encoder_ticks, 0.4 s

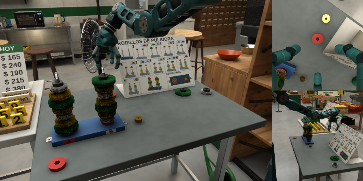R joints 13 55 49 40 -95 106, 655 -58 175, 0 0 -100, -37 -93 0, 81, tips 0 -49 152, 42 25 153, -42 24 152. Torso joints 770. Base. Camera -96 447 452, 67 -61 -42, -68 -74 -2
2193,2674,2602,2499,970,3254,81,0,-49,152,42,25,153,-42,24,152,770,0,0,2048

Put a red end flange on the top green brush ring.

2193,2675,2609,2500,964,3259,82,0,-49,152,43,25,153,-42,25,152,725,0,0,2048
